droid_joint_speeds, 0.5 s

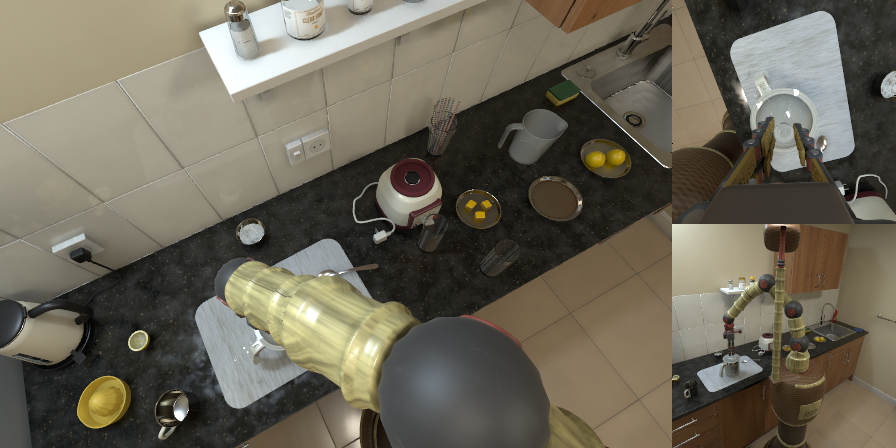R joints -43 15 26 97 1 41 -49, 425 376 218, -1 0 -100, 100 3 -1, 29. Torso joints 404. Base. Camera 226 237 1062, 42 -5 -90, -23 -97 -5

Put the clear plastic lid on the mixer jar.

[0.00, 0.04, 0.01, -0.02, 0.00, -0.03, 0.00, 1.00, -0.001, 0.000, 0.000, 0.000]
